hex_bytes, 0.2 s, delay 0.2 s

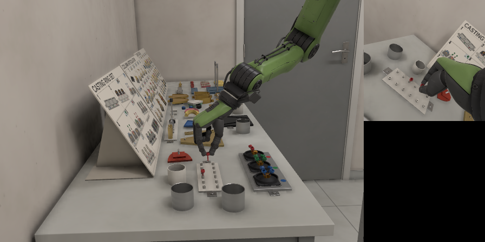R 56 337 838, -4 100 -2, -99 -4 -14, 0, tips 15 37 125, 16 57 126, 7 44 69, -10 40 60. Base. Camera 406, -1 28 96, 100 4 0

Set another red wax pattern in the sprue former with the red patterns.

8105D77887E8736565FFF80080080080080080080080080080080C7F3800800800
